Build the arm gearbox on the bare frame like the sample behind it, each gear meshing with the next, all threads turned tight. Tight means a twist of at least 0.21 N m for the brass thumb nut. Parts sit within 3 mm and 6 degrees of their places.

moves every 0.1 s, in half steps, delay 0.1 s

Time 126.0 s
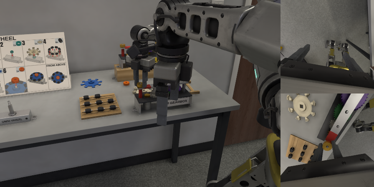C527 R502608473500600500571500429029e566556505 L518575369500600500534500594110e551521305

R498500499500604500500
R496500501500606500500
R496500501500606500500
R496500501499606502500e501486498
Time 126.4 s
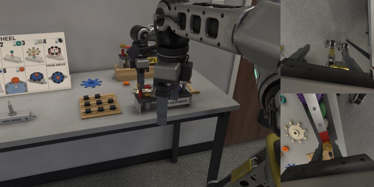C527 R502608472501600500499500400029e566555505 L518575369500600500534500594110e551521305

R497500501499606502500
R497500501501606503500
R497500501502604501500
R497500503500590500500
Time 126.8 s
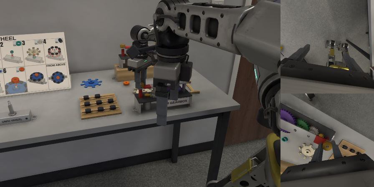C527 R502608472500600500428500430029e566553505 L518575369500600500534500594110e551520305

R497500503500576500500
R497500503500572500500
R497500501500572500500
R498500499500572500500
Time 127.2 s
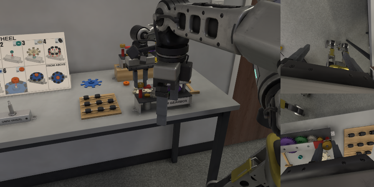C527 R502608473500600500402500478029e566552505 L518575369500600500534500594110e551520305

R499500497500570500500
R498500499500570500500
R498500499500568500500
R498500499500544500500
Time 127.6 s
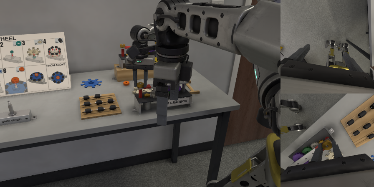C527 R502608473500600500404500528030e566551504 L518575369500600500534500594110e551520305

hold
hold
R498500499499502502511
hold
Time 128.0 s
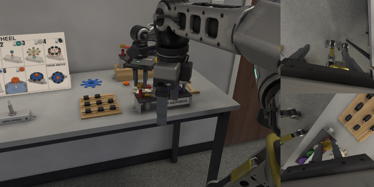C527 R502608473500600499406500535037e566551504 L518575369500600500534500594110e551520305

R498500499502500501500
hold
R501498503500498500507
R511484517500490500500
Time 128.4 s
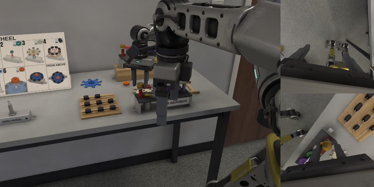C527 R501608473500600500406500535047e566551504 L518575369500600500534500594110e551520305

R520470533500482500500
R530470551500474500500
R537480562500468500500
R541494570500464500500e550498544
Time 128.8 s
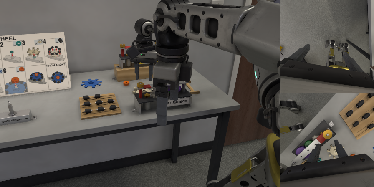C527 R508602483499600500401499517047e574549511 L518575369500600500534500594110e551521305

R542506573501462498500
R544512573501462498500
R544514571500462500500
R544512571500464500500
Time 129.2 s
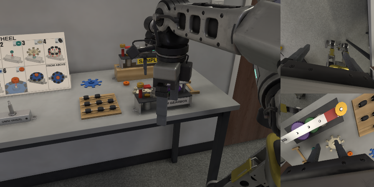C527 R517604499499600500401499488047e586551521 L518575369500600500534500594110e551520305

R542512573501464498500
R542512573501462498500
R542512573500462500500
R542512573500462500500
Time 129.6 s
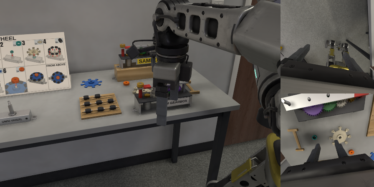C527 R527607515500600500408500461047e598555527 L518575369500600500534500594110e551520305

R542512573500462500500
R544512571500462500500
R544512571500462500500
R542514573502462501500e542506509
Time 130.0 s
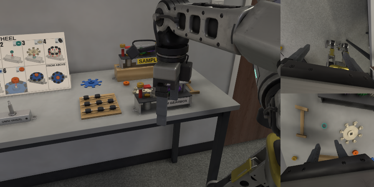C527 R536609530500600499423499436047e608558530 L518575369500600500534500594110e551520305

R542514573502462501500
R542512573501462498500
R542512573501462498500
R542512573500462500500
